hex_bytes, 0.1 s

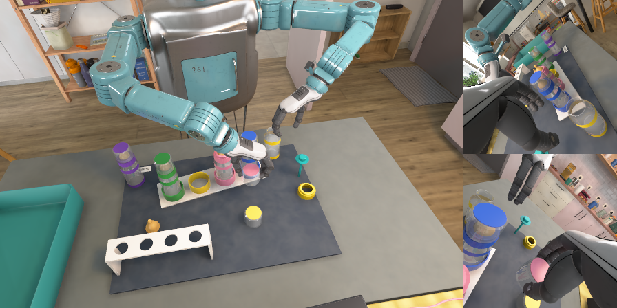R 25 587 493, 0 100 0, 100 0 3, 40, tips 15 19 124, 21 75 125, 4 74 125. L 141 566 645, -9 100 -4, 86 10 49, 54, tips 15 -12 124, 21 -81 126, 4 -82 126. Base. Camera 734, -3 72 69, 100 5 0

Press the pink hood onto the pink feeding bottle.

8657A27228007FF87ABCE80080080080080080080080080070B8208497B68007F570A800800800800800800800800800800800800
